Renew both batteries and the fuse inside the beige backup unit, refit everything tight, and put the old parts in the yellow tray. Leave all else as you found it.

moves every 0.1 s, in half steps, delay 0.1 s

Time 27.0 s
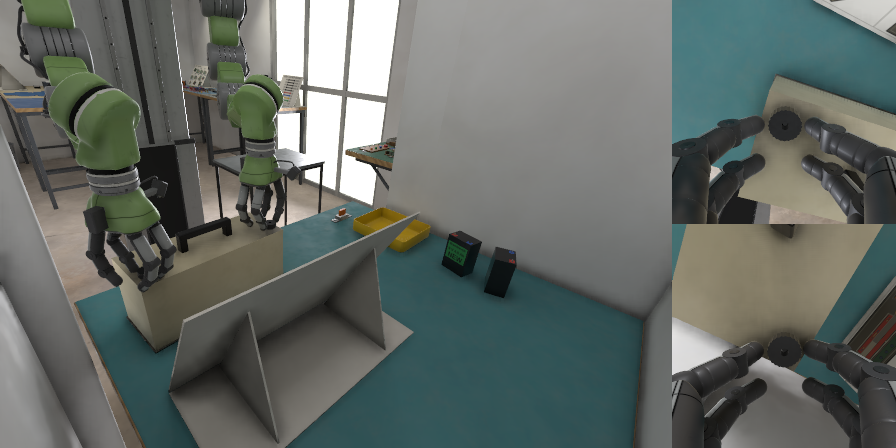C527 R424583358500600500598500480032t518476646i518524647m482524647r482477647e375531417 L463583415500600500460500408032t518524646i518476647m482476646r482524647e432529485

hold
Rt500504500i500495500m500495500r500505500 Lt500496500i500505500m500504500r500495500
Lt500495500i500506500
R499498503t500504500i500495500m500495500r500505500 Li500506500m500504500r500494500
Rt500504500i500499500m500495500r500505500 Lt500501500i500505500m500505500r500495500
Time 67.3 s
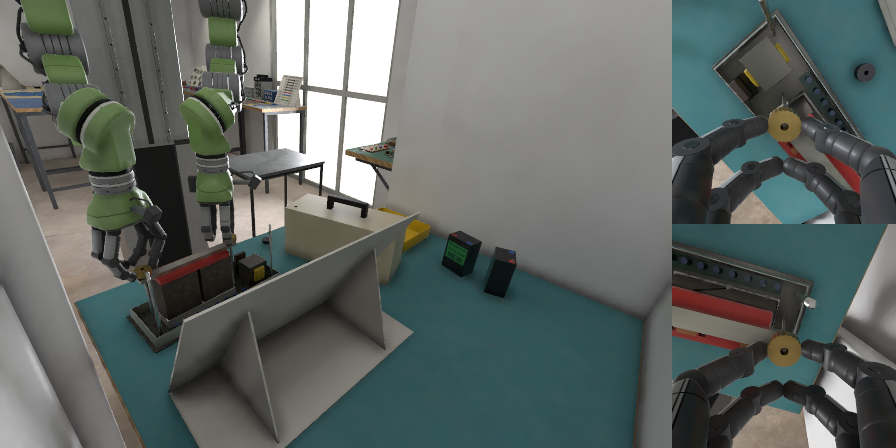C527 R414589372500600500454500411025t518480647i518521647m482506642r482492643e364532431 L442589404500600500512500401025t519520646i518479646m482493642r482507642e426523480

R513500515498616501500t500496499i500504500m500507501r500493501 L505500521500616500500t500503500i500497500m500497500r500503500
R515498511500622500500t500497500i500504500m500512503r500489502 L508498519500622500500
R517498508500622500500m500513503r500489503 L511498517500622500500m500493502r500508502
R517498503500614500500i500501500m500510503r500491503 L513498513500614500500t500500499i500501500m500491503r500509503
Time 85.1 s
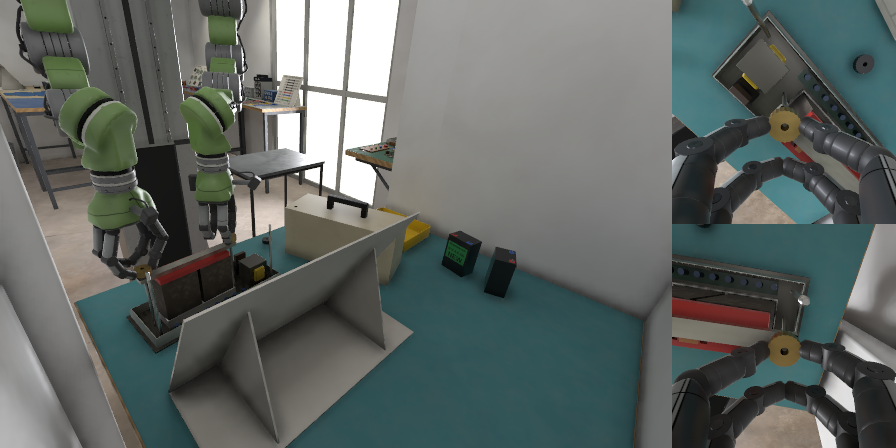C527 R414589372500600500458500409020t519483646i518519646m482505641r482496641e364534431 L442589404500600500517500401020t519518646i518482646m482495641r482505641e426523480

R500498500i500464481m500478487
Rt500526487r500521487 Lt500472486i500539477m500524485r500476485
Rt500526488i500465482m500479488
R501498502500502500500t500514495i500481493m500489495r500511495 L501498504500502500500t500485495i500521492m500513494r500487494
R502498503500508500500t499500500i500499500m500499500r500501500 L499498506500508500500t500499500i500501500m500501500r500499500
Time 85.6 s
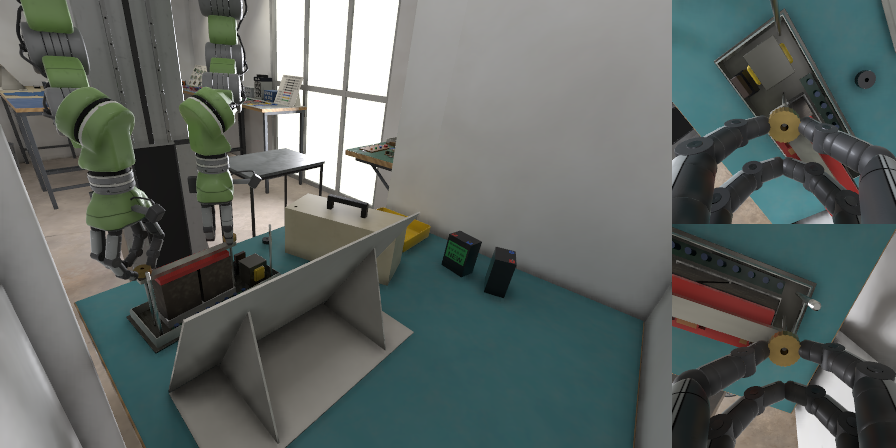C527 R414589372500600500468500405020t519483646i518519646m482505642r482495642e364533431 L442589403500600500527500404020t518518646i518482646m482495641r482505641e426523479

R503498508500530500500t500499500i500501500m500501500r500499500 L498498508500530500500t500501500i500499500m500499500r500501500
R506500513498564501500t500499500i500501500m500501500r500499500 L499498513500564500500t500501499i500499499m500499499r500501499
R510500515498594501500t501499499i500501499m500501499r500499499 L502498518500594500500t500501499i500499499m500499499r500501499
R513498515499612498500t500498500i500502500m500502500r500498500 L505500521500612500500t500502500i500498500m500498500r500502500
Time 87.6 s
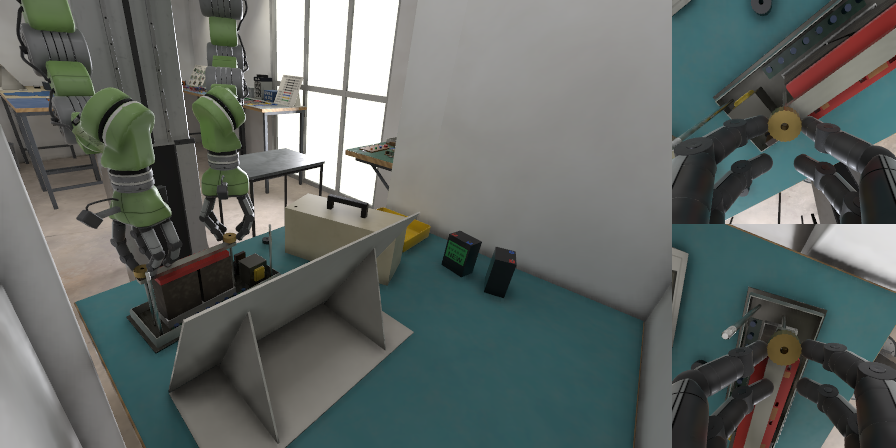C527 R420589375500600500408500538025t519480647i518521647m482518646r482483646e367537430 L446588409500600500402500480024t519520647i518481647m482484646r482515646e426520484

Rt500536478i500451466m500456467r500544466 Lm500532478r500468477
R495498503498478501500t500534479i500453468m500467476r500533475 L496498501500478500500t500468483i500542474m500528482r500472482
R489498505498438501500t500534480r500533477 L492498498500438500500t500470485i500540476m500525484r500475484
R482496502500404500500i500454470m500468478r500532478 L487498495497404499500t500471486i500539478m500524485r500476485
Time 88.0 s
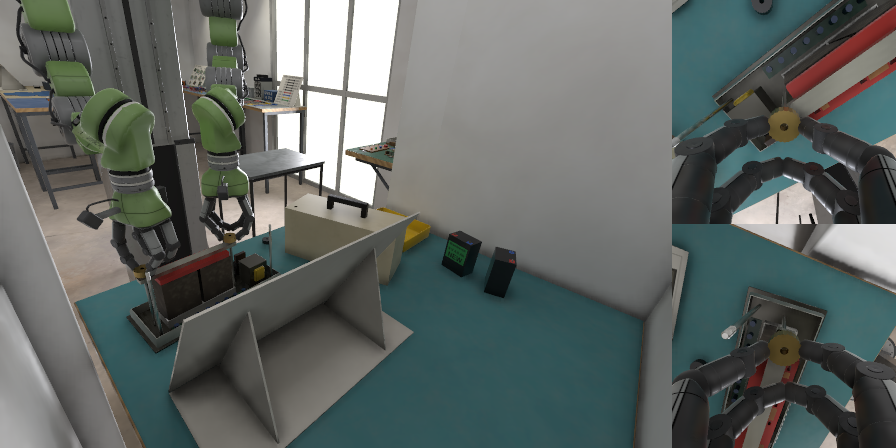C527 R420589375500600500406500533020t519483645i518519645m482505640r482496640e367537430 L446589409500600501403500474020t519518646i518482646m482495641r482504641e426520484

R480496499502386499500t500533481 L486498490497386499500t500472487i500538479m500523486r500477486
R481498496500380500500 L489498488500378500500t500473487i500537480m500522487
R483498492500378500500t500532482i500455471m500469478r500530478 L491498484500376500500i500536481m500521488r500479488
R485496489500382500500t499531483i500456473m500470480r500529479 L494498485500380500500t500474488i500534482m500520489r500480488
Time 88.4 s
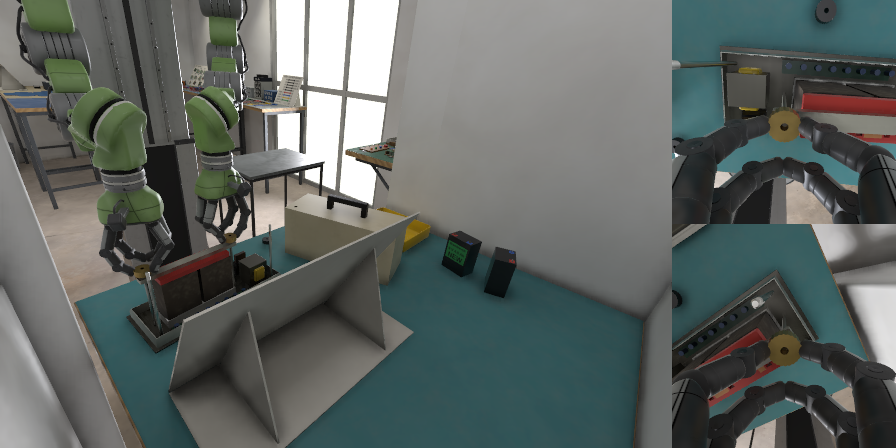C527 R416589375500600500409500458020t519483645i518519645m482505641r482496641e365536431 L443589407500600500448500414020t518518646i518482646m482495641r482505642e426523482

R488496486500388500500t499530484i500457474m500471481r500529480 L498498487500388500500t500476489i500534483m500519490r500481489
R495498489499414498500m500472481r500528480 L500498490500414500500i500533484m500518490r500482490
R498498497499458498500i501458475r500528481 L501498497500458500500t500477490i500532485m500517491r500483491
R500496500 Li500531485
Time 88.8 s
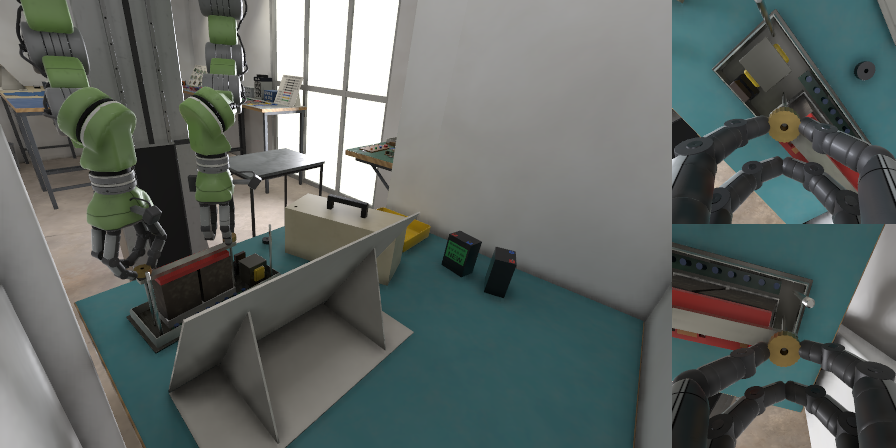C527 R414589372500600500463500407020t518483645i518519645m482505641r482496641e364533431 L442589404500600500522500402021t518518646i518481646m482494642r482505642e426524479

Rt501529485i500459476m500473482r500527482 Lt500478490i500530485m500516491r500484491
Lt500478491i500529486m500515492r500485492
R501496502500504500500t500515494i500477491m500485492r500514492 L501498504499502498500t500489496i500516494m500508496r500492496
R502498503500508500500t499500500i500499500m500499500r500501500 L499498506499508498500t501500500i500501500m500501500r500499500e499494503
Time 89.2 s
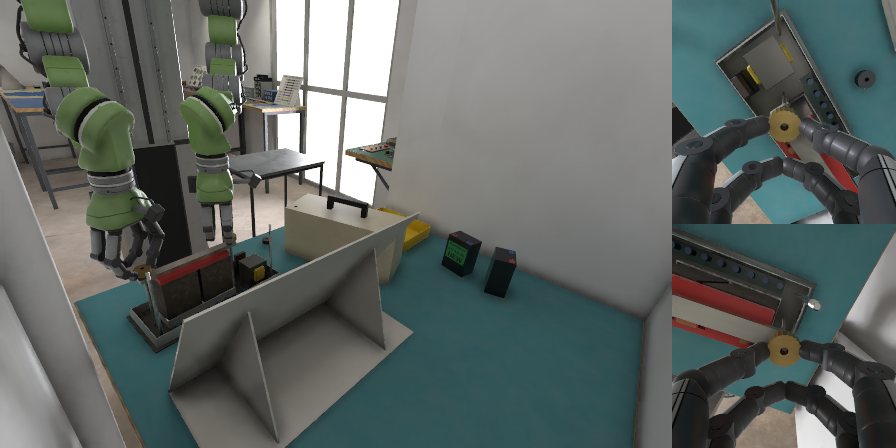C527 R414589372500600500468500405020t518483646i518519646m482505641r482496641e364533431 L442589403500600500527500404021t518518647i518481646m482494642r482505642e426524479

R505498507500530500500t500499500i500501500m500501500r500499500 L498498508500530500500t500501500i500499500m500499500r500501500e499492503
R506498513500564500500t500499500i500501500m500501500r500499500 L499498513500564500500t500501500i500498500m500499500r500501500
R510498515500594500500t500499499i500501499m500501499r500499499 L502500518500592500500t500501500i500498500m500498500r500502500
R512498514498612501500t500498500i500501500m500502500r500498500 L504500519500610500500t500502500i500498500m500498500r500502500
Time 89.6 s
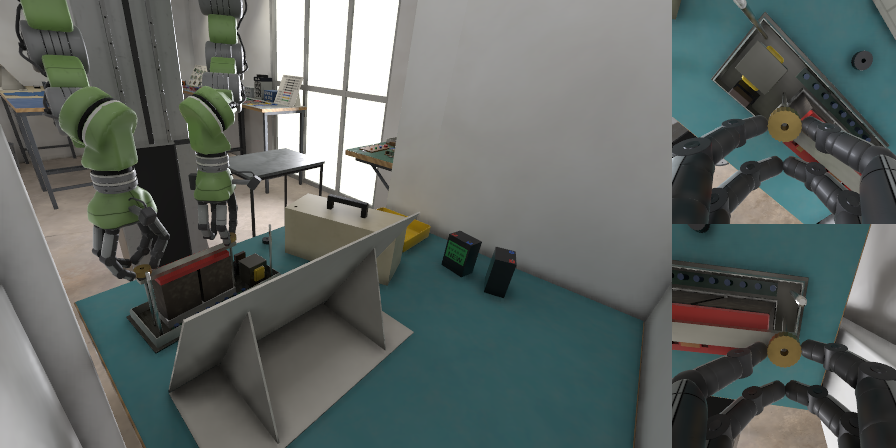C527 R414589373500600500440500420026t518480646i518522646m482508642r482493642e364533431 L442588405501600500496500400026t518521647i518479647m482492643r482507643e426523480

R515498511498622501500t500497500i500503500m500503500r500498500 L506498520500620500500t500505499i500496500m500490502r500511502
R517498510500624500500t500498500m500502500 L511498519500624500500t500504499i500498500m500488503r500513503
R518498505499618498500m500505501r500495501 L515498514500620500500t500501500m500488503r500512503
R516500501499608498500i500499500m500509503r500489503 L514498510500608500500r500508502
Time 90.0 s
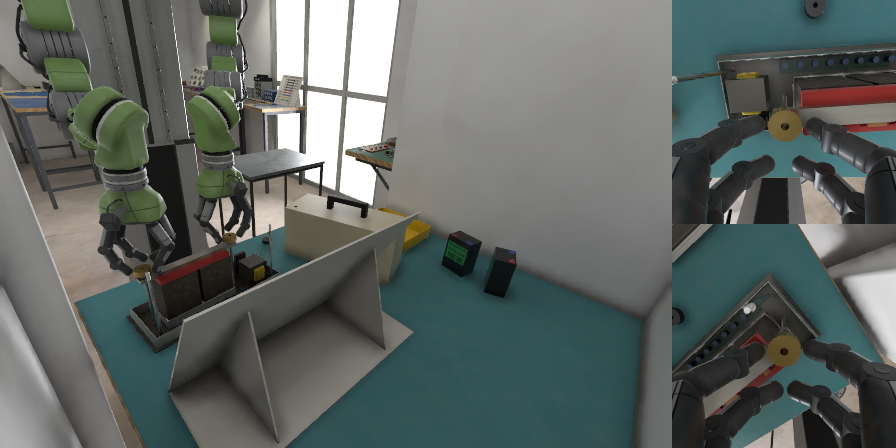C527 R418588375500600500400500493031t518477646i518524646m482510642r482491642e365535431 L444588408500600500422500438033t518525646i518476647m482483645r482517645e426522483

R512498499500578500500t501500500i500499500m500511503r500488503 L510500508500578500500m500496501
R506498501500540500500t501499501m500509503r500490503 L505500504500538500500t500499500m500497501r500503501
Rm500506502r500494502
L499498503500502500500
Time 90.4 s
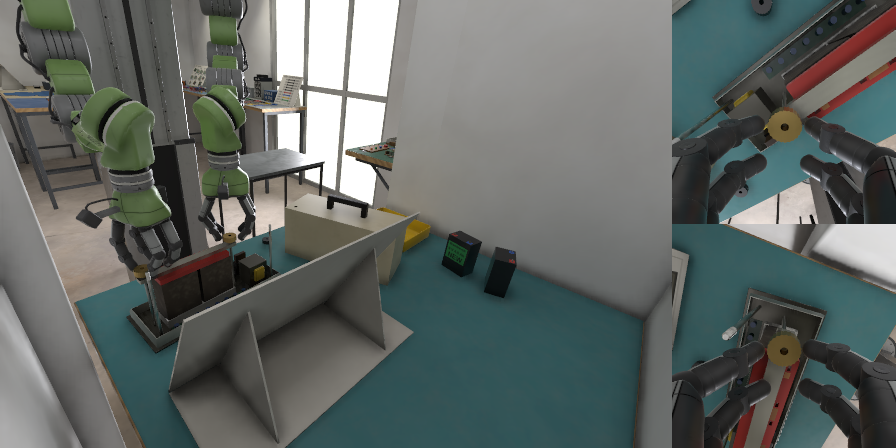C527 R420588374500600500408500539031t518477646i518523646m482521646r482479646e367536430 L446589409500600500402500479032t518524647i518476647m482477646r482523646e426521484

Rr500498501
Rm500501500
Rr500499500 L498498501
Rt500505500i500496500m500496500r500505500 Lt500494500i500506500m500505500r500495500
hold
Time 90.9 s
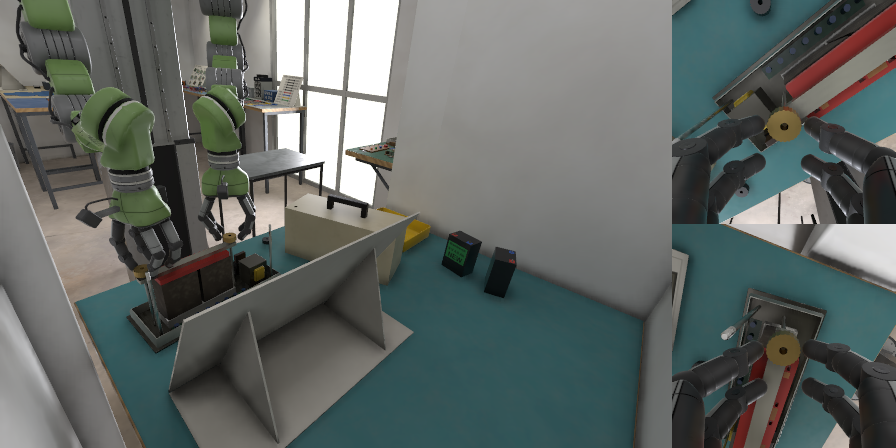C527 R420588375500600500408500539031t518476647i518523646m482523646r482477647e367536430 L446588409500600500402500480031t518524647i518476647m482476647r482523647e426521484

Rt500505500m500496500r500505500 Lt500495500i500506500m500505500r500494500
Rt500501500i500501500m500496500r500505500 L499498503t500500499i500501500m500505500r500495500
Rt500508497i500491497m500491497r500510496 Lt500485494i500522491m500519492r500481492
Rt500522490i500470486m500472486r500529485 Lt500472486i500539478m500536479r500465479
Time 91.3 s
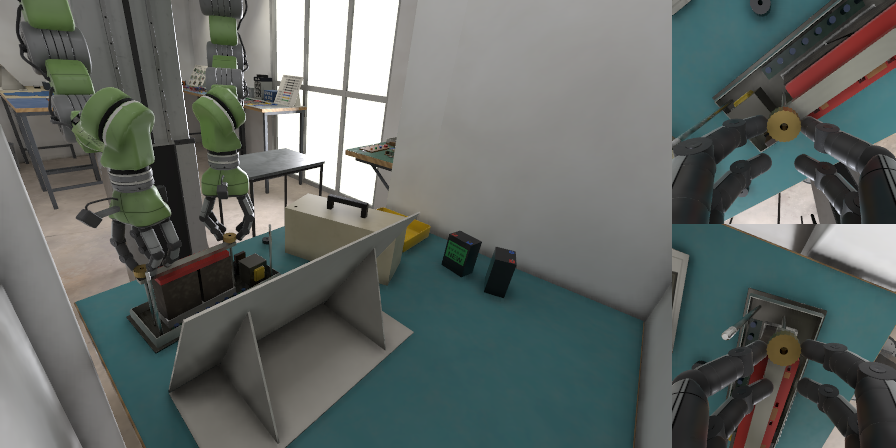C527 R420588375500600500408500538025t518480647i518522646m482518646r482483647e367536430 L446588409500600500402500480025t518520647i518479647m482483647r482517647e426521484

Rt500534481i500455472m500458472r500542471 Lt500465480i500547468m500540471r500460471
Rt500536478i500452467m500463472r500536472 Lt500468482i500544471m500528480r500472480
R495498503500478500500t500536479i500453469m500467476r500532476e502502499 L496498501500476500500t500468483i500543473m500527483r500473483e499494496
R489498505500438500500t500534480i500455471m500469478r500530478 L492496498500438500500t500469484i500543474m500526484
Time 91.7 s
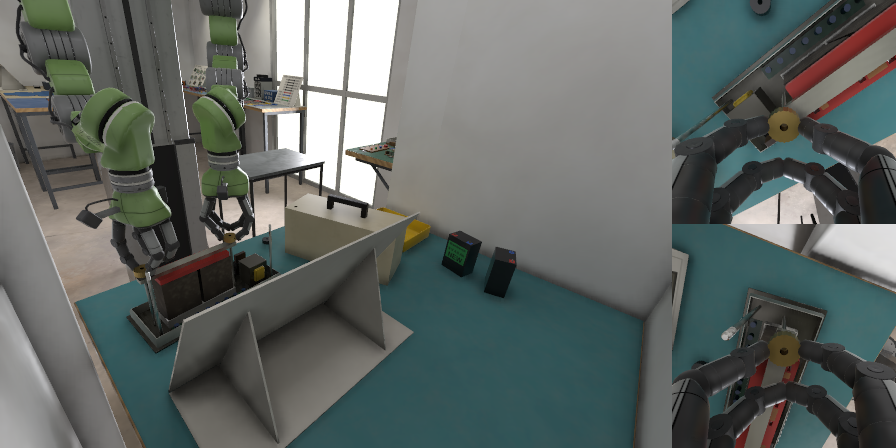C527 R420589375500600500407500537020t518483646i518519645m482506641r482496640e367536430 L446589409500600500402500478020t518518646i518481646m482495640r482505641e426521484

R483498504500404500500t500533482i500456473m500470480r500529480 L487496495500404500500r500474483
R481498501500386500500t500532483m500471481r500529481 L487496492499386498500i500542475r500474484
R481498496500380500500t500531483i500457474r500528481 L488496489499380498500t500471485i500541476m500525485r500476485
R483498492500378500500i500458475m500472482r500527482 L491498487500376500500t500472486i500540478m500523486
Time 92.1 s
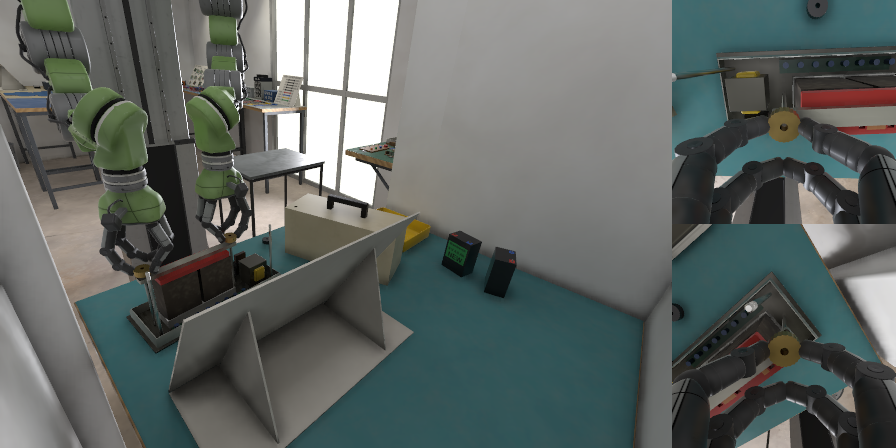C527 R417589375500600500405500469020t519483646i518519645m482506641r482496641e365536431 L443589407500600500439500421020t518518646i518482646m482495641r482505641e426522483

R486498490498380501500t500530484i500459476m500473482r500526482 L494498485500380500500i500538478r500477486
R489498488498388501500i500460477m500473483r500526483 L500496486500388500500t501473487i500537479m500521487r500478487
R493496490500416500500t500529485m500474483r500525483 L500494490499416498500t501474488i500537480m500521488r500479488
R498492497500458500500 L501492497499458498500m500520488
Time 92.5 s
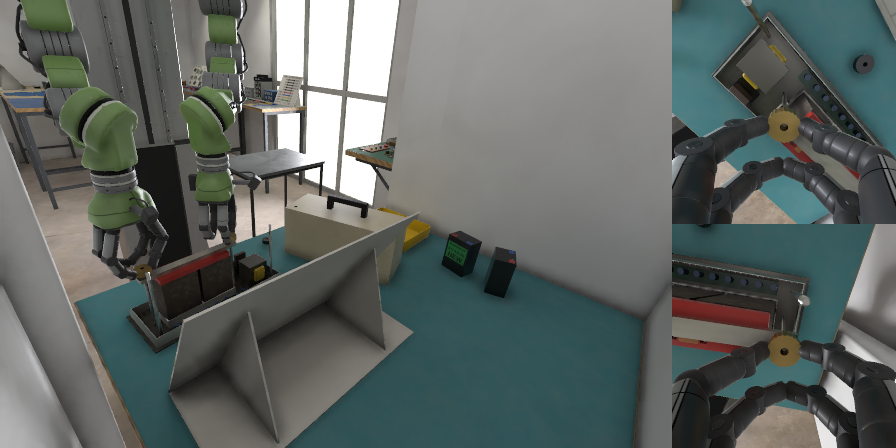C527 R414589372500600500458500409020t519483646i518519645m482506641r482496641e364534431 L442588404500600500517500401020t518518646i518481646m482495641r482505642e426523479

R500490500 L499494503500488500500t500475488i500536481m500520489r500480488
Lm500519489
Lt500475489i500535482r500481489
L499498503
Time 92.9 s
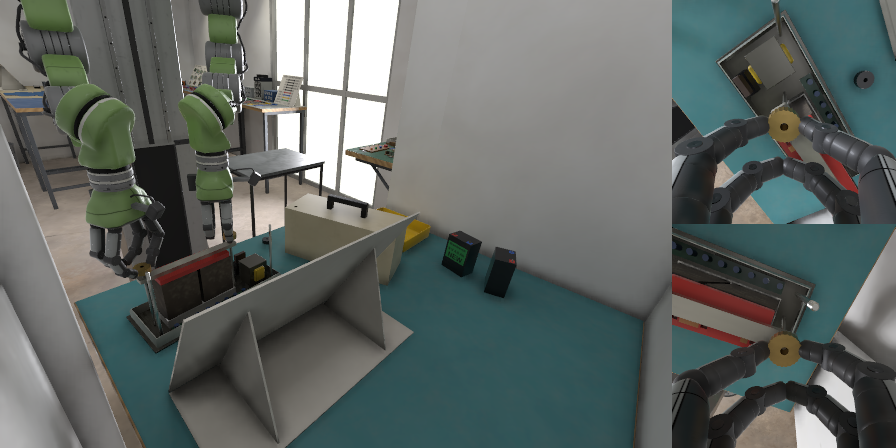C527 R414588372500600500468500405020t519483646i518519645m482506641r482496641e364533431 L442587403500600500527500404020t519518646i518481646m482495642r482505642e426523479

Ri500461478m500474484r500525484
R499490503500504500500 L499488503t500476489i500534483m500518490r500482490
R499474503500510500500 L502472503t499477490i500532484m500517491r500483491
R509456489500528500500 L527460511498504501500i500531485m500516492r500484492
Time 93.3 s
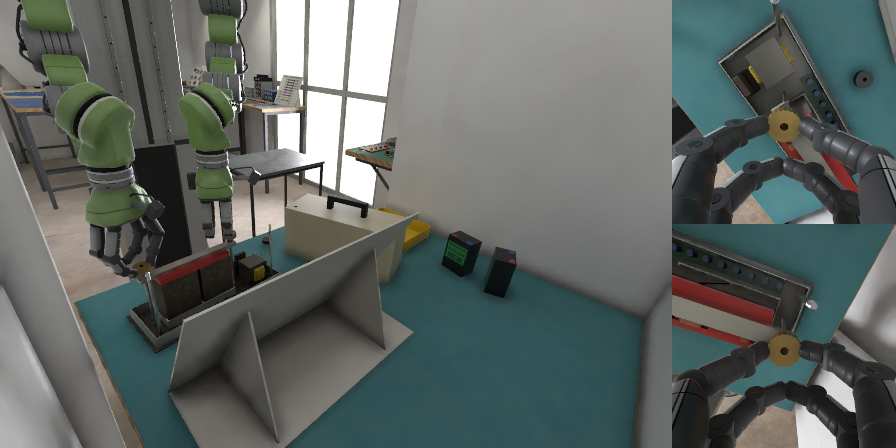C527 R414586372500600500466500406020t519483646i518519645m482506642r482496641e364532431 L442586403500600500527500404021t519518646i518481646m482495642r482505642e426523479

R524444464500554500500t500528486m500475484r500524484 L566456523498510501500t500478490m500515492r500485492
R545444435500578500500 L604458531500516500500t500479491i500530486m500514492
R562460409500594500500 L625464538502520499500i500529486r500486492
R564500406498590501500 L628488538502520499500i500529487m500513493r500486493
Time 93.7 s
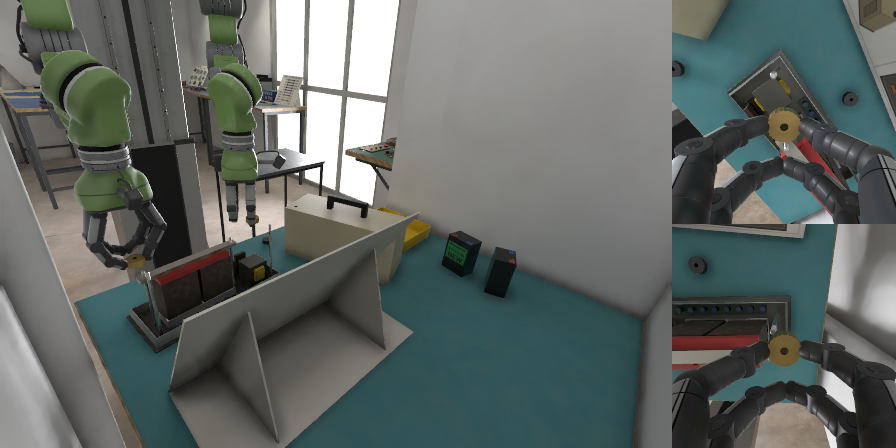C527 R420576362500600500430500429020t519483646i518519645m482506642r482496641e370528423 L458577408500600500519500402021t518518646i518481646m482495642r482505642e430520481

R551552422497572499500 L621526536502518499500
R531596452499548498500 L592572529502514499500
R511620480498522497500 L551608518499508498500
R500628500 L517632510t501480492i500528487m500512494r500487493
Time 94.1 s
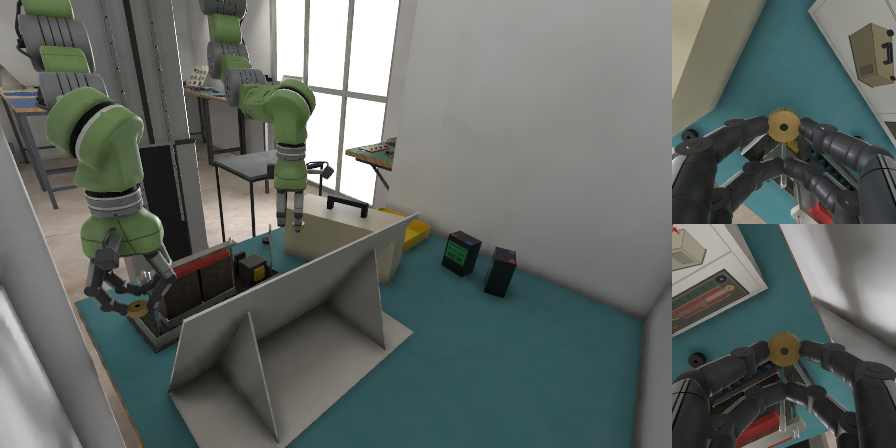C527 R430589347499600502405499467020t519483646i518519645m482506642r482496641e381524408 L480586414499600501508501400021t518518646i518481647m482495642r482505642e440519481

R496628505 L499636506t501481492
R496610505 L497620502
R499582503 L497592499t500481492i500527488m500511494r500488494
R501554504e513494487 L497560499
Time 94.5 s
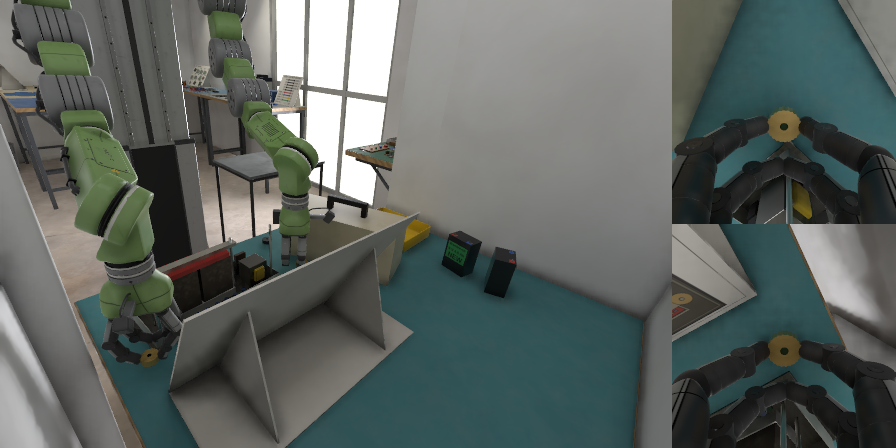C527 R430613347499600501405500468020t519483646i518519645m482506642r482496641e384525404 L481612415499600501507501400021t519518646i518481647m482495642r482505642e443525478

R499534506e510496490 L497536502e507500488
R497518507e505498494 L497518502
R498504504 L498504501
hold
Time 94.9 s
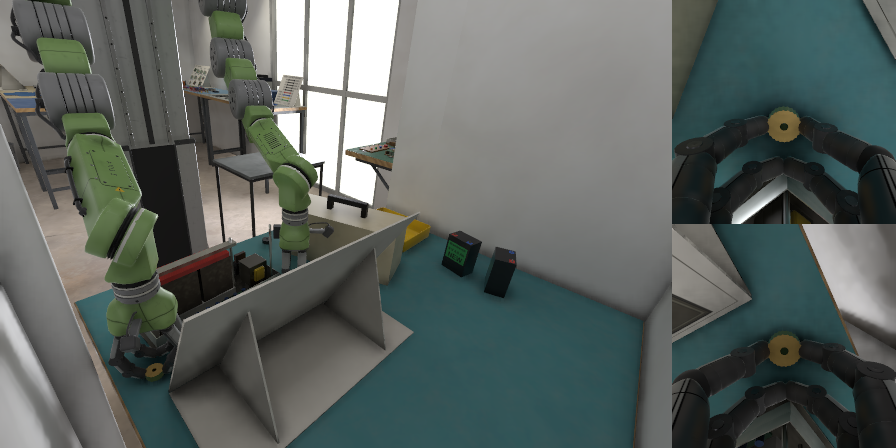C527 R430620347500600500405500468020t519483646i518519645m482506642r482496641e386524402 L481620415500600500507500400021t519518646i518481647m482494642r482505642e444526476

hold
Lt500482493i500526489m500510495r500489495
Rt500515495i500479492m500487494r500513494 Lt500491497i500514496m500505498r500494498
Rt500499500i500499500m500499500r500501500 Lt500499500i500501500m500501500r500499500
Ri500501500m500501500r500499500 Lt500501500i500499500m500499500r500501500
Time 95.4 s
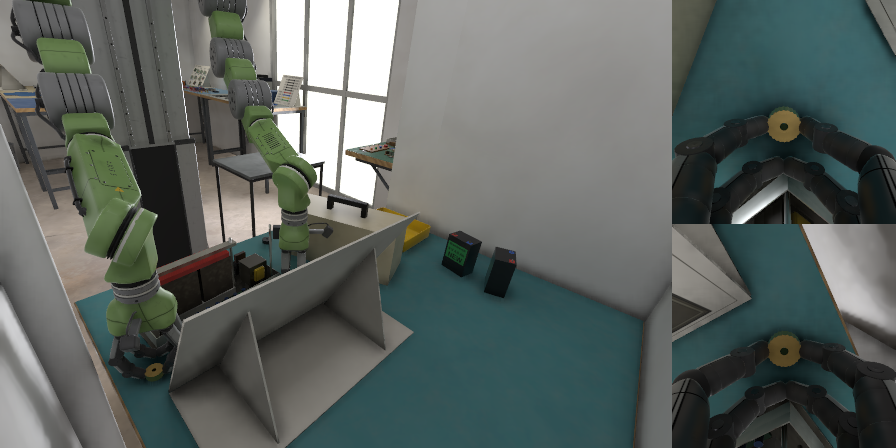C527 R430620347500600500405500468021t519482646i518519646m482506642r482496642e386524402 L481620415500600500507500400022t519518647i518481647m482494642r482506643e444526476

Rt500499500i500501500m500501500 Lt500501500i500499500m500499500r500501500
Rt500499499i500501499m500501499r500499499 Lt500502499i500499499m500498499r500502499
Rt500498500i500502500m500502500r500498500 Lt500502500i500498500m500498500r500502500
Rt500491500i500509500m500513502r500485503 Lt500508500i500492499m500486502r500514502
Rt500489501i500511501m500518504r500480504 Lt500513500i500487499m500479503r500521503
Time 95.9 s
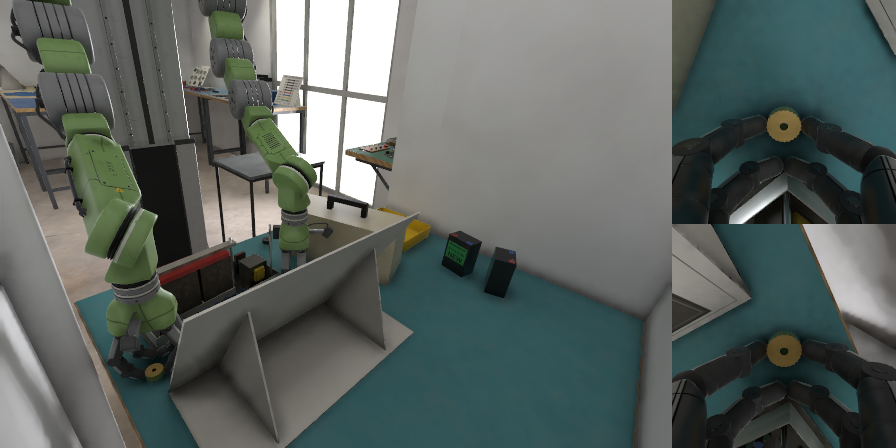C527 R430620347500600500405500468027t519479646i518522646m482509642r482493642e386524402 L481620415500600500507500400027t519521647i518478647m482492642r482508643e444526476

Rt500493500i500508500m500517503r500481503 Lt500517499i500484499m500474503r500526503
Ri500502501m500511502r500488502 Lt500517500i500482500m500475502r500525502
Lt500517500i500482500m500478501r500522501
Rm500503501r500497501 Lt500510500i500489500r500515500
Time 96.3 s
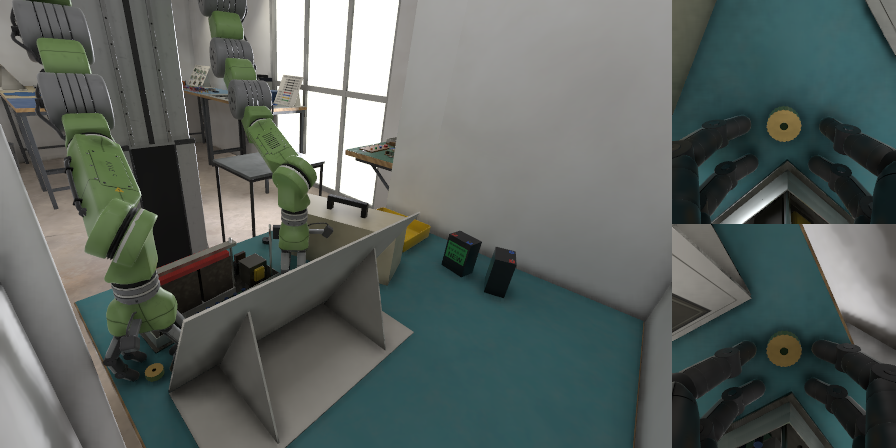C527 R430620347500600500405500468045t519470646i518531646m482527646r482474646e386524402 L481620415500600500507500400061t519539646i518462646m482466646r482534646e444526476

Ri500499500 Lm500492500
hold
Rr500499500
Lm500499500
hold
R499496503 L499496503
R499486503 L499486503
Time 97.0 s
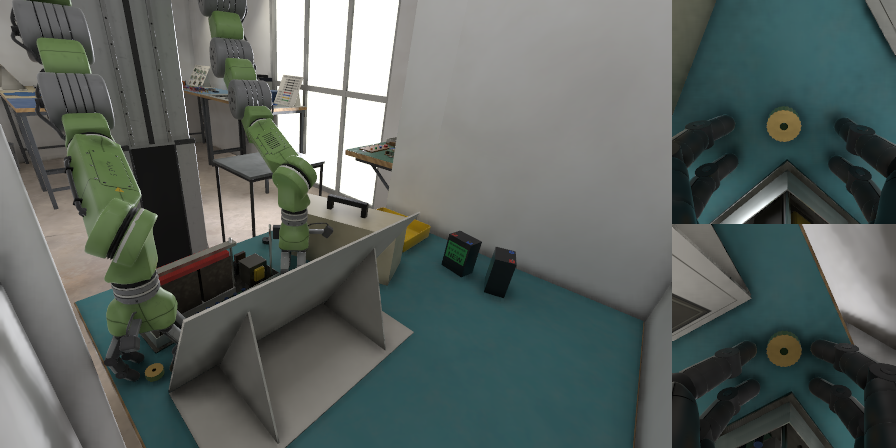C527 R430620347500600500405500468044t519470646i518530647m482529647r482470647e386524402 L481620415500600500507500400081t519549646i518451646m482452646r482548646e444526476

R498470504 L499472503
R498460504 L499446503
R498456504 L498416504
R498464504 L498388504
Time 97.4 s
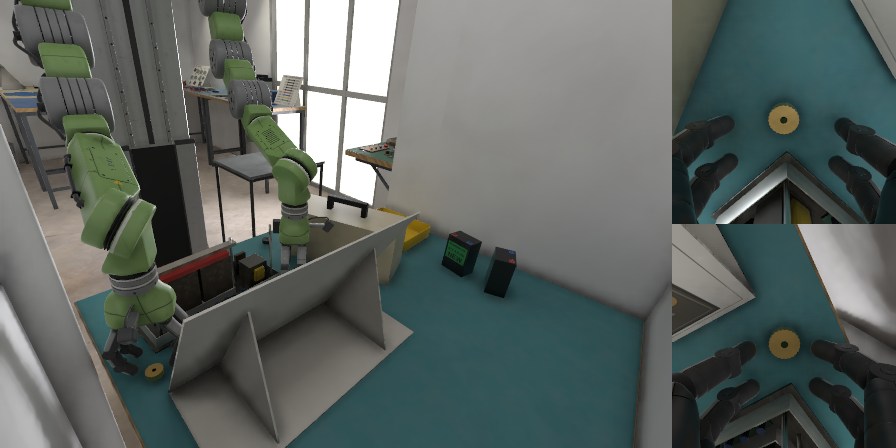C527 R430616347500600500405500468044t519470646i518530647m482529647r482470647e384526405 L481614415500600500507500400081t519549646i518451646m482451646r482548646e443526478

L498374501
L494374485501494502500
L487384456501482502500
R500498500 L477412421503468501500
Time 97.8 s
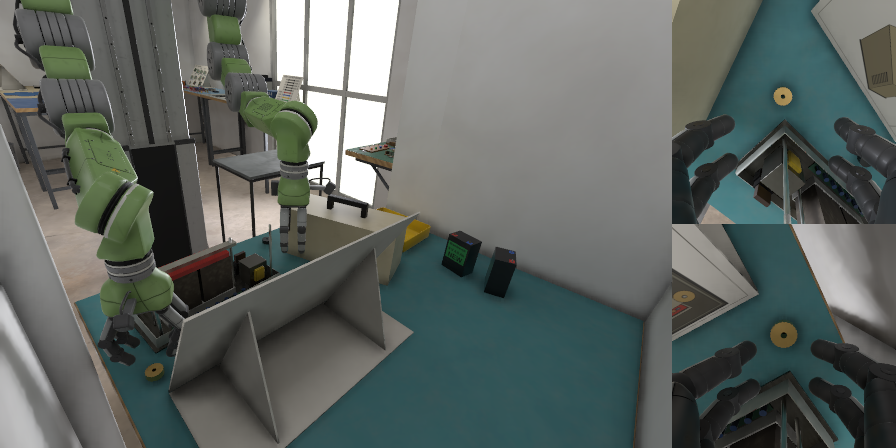C527 R430611348500600500405500467044t519470646i518530647m482529647r482470647e383527406 L481590414501600499509499400082t519549646i518451646m482451646r482548646e440521481

L470452392503454501500
L468496389501452502500
L471532408500460500500
L482548445498476501500
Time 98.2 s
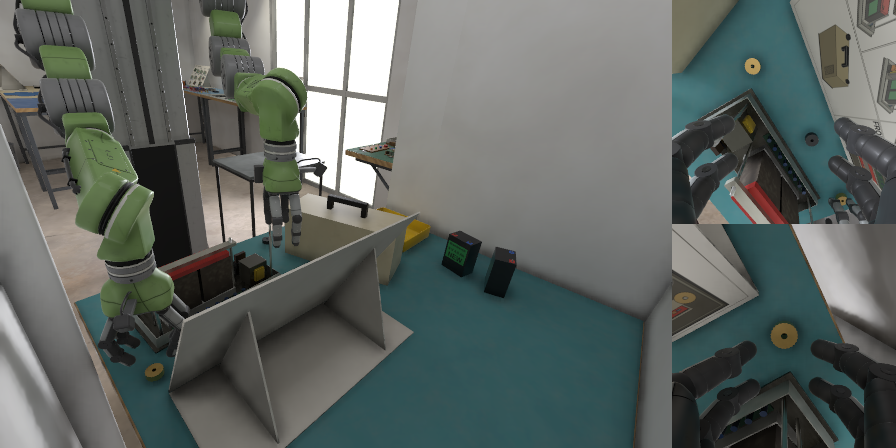C527 R430611347500600500405500467044t519470646i518530647m482529647r482470647e383527406 L476579394500600501536500407082t519549646i518451646m482451646r482548646e443511464

L491544480497488499500
L497530499
L499514506
hold
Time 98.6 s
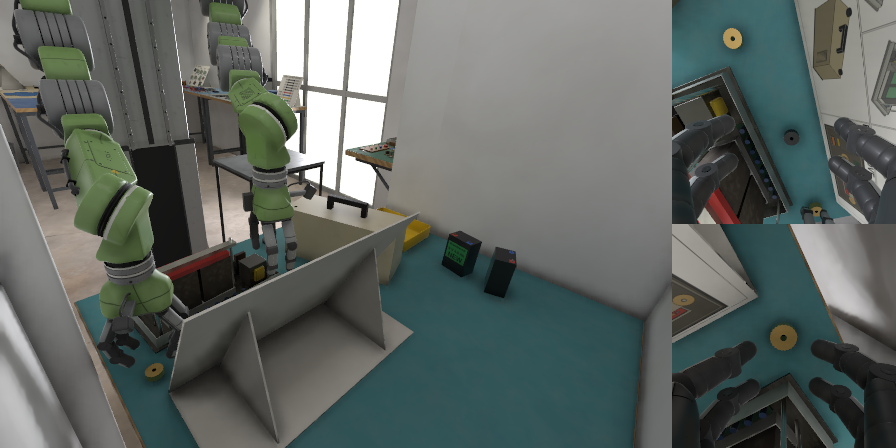C527 R430611347500600500405500467044t519470646i518530647m482529647r482470647e383527406 L473588386500600501547501412082t519549646i518451646m482451646r482548646e444508456

hold
hold
Rt500497502i500502501m500503501r500498501
Rt500487504i500512503m500513503r500487503
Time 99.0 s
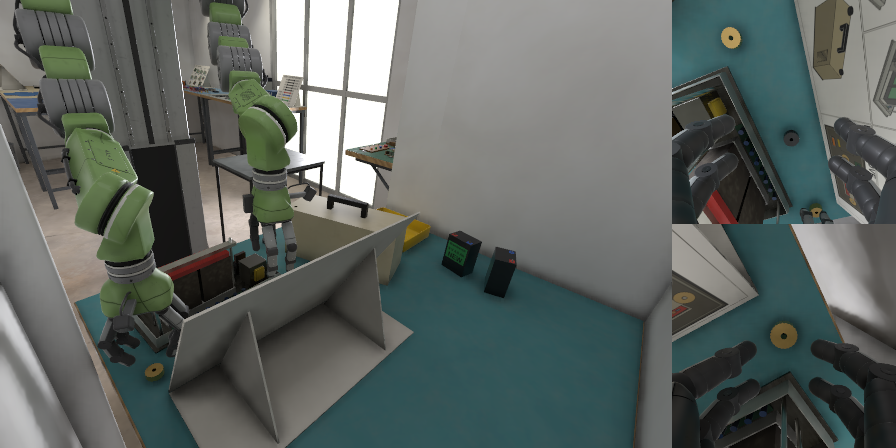C527 R430611347500600500405500467044t519470646i518530647m482529647r482470647e383527406 L473589386500600500547500412082t519549646i518451646m482451646r482548646e444508456

Rt500472504i500528503m500529503r500472503
Rt500466500i500537500m500537500r500462500
Rt499471497i500532497m500532497r500468497
Rt499482496
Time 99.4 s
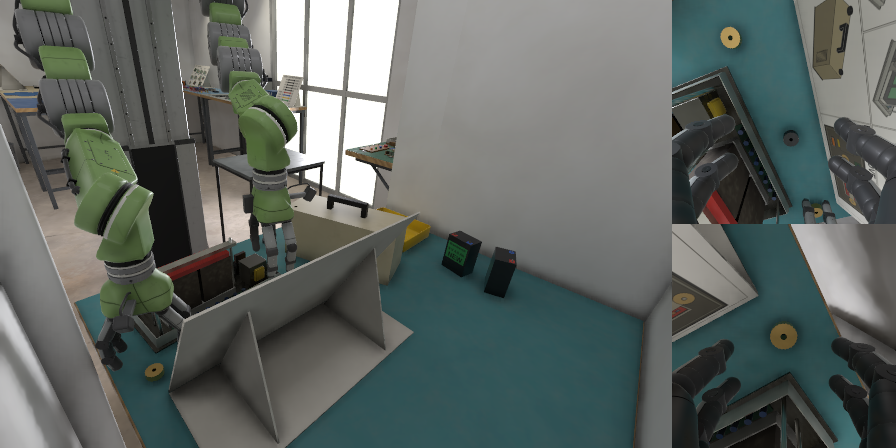C527 R430611347500600500405500467095t519444651i518555650m482555651r482445650e383527406 L473589386500600500547500412082t519549646i518451646m482451646r482548646e444508456

hold
Rt500497499m500502499
hold
R499492503t500511500i500495500m500495500r500505500
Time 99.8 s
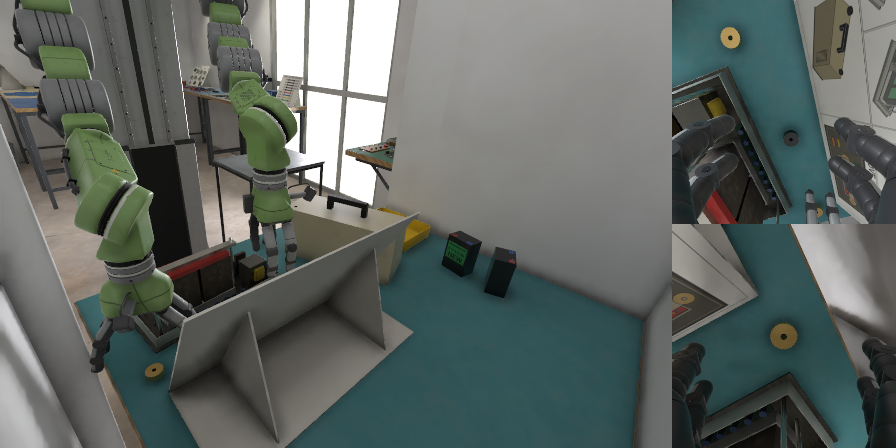C527 R430611347500600500405500467126t518426647i518573647m482574647r482426647e383527406 L473589386500600500547500412082t519549646i518451646m482451646r482548646e444508456

R499484503t500513500i500489500m500489500r500511500
R498470504i500489499m500489499r500511499
R498458504t500507499i500490499m500490499r500510499
R499444503t500505499i500490499m500490499r500511499
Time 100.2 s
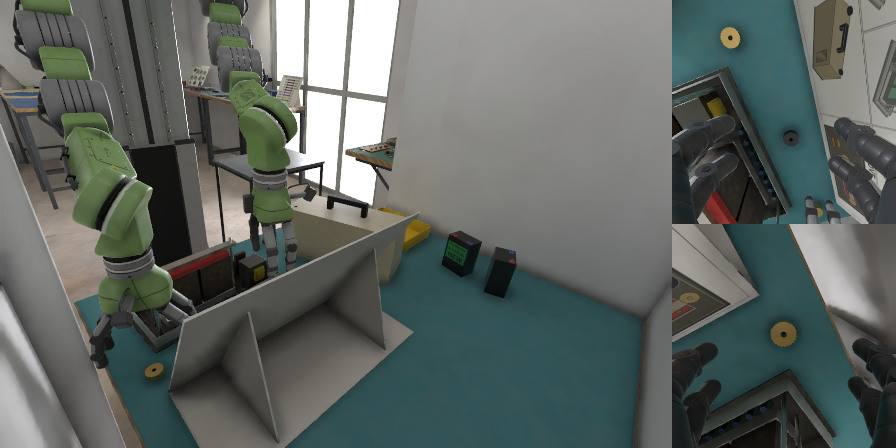C527 R430608347500600500405500468109t518438647i518563647m482563647r482436647e382527407 L473589386500600500547500412082t519549646i518451646m482451646r482548646e444508456

R501434504500502500500t500505500i500488500m500489500r500512500
R500426507501504502500t500505500i500488500m500488500r500513500
R501418512501506502500t500507500i500488497m500488497r500513496
R503422525501516502500t500507500i500488492m500488493r500513491
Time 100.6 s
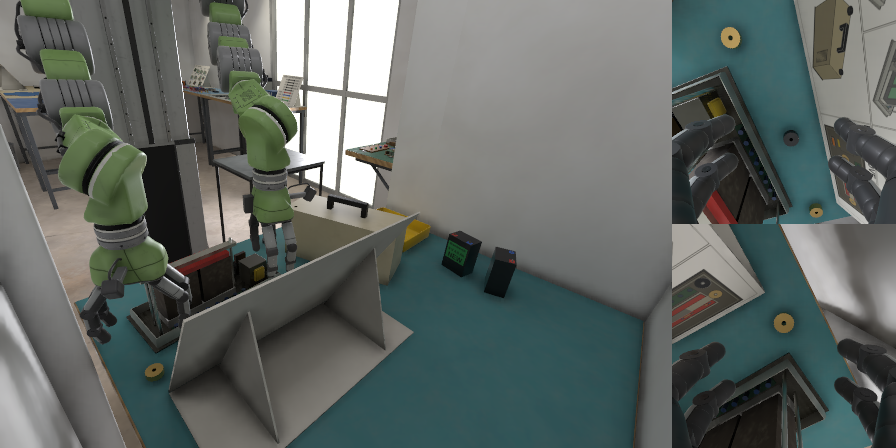C527 R430596348501600500405500469090t518445647i518550647m482551647r482450646e381527409 L473589386500600500547500412082t519549646i518451646m482451646r482548646e444508456

R503434544500530500500t500508500i500487487m500487488r500513486
R504454563501544502500t500508498i500488487m500487487r500512488
R505468574501552502500t500509494i500496493m500495493r500504493
R506486583501558502500t500509490i500496496m500497495r500503497
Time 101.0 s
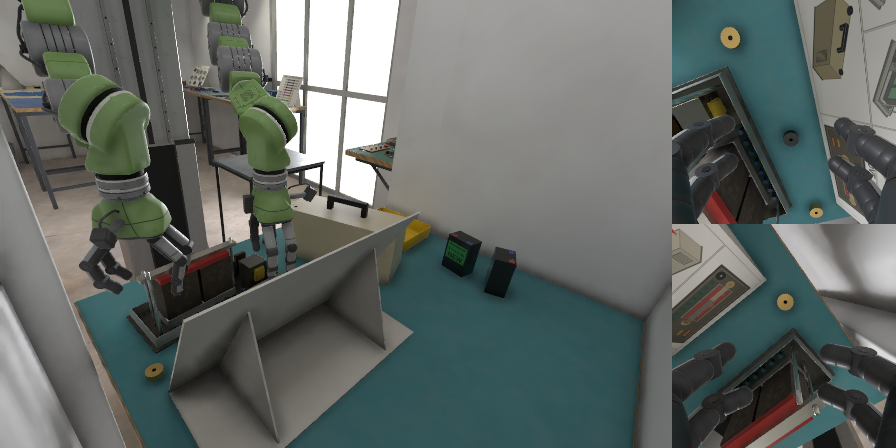C527 R430582355501600499401501488063t518455646i518534634m482534635r482468633e379528414 L473589386500600500547500412082t519549646i518451646m482451646r482548646e444508456

R507504588501562502500t500510487m500498498
R505514586501562502500t500512493i500496498r500505498
R506518580503558501500t500512499i500484494m500485494r500517494
R504516570503550501500t500498501i500499500m500499500r500500501
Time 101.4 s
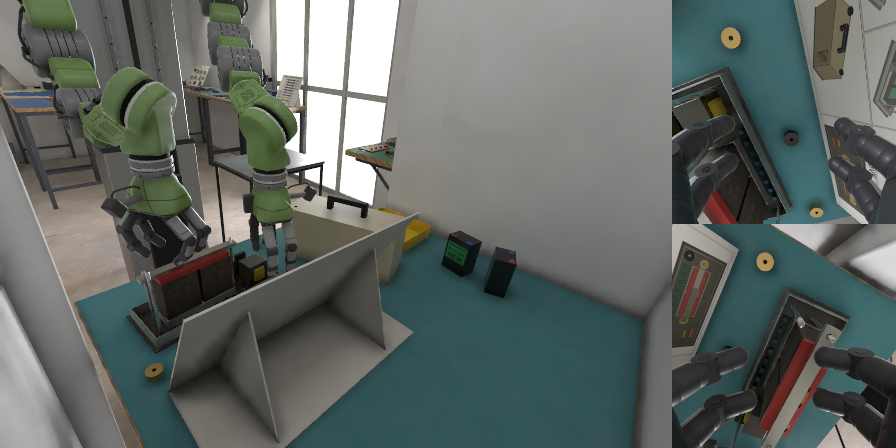C527 R431582372500600499405500530046t518468633i518530630m482530631r482471630e375533425 L473589386500600500547500412082t519549646i518451646m482451646r482548646e444508456

R503512558502542499500t500498497r500496502
R503510547500534500500t500498496
R500508536500524500500t500502497
R500504524501514502500
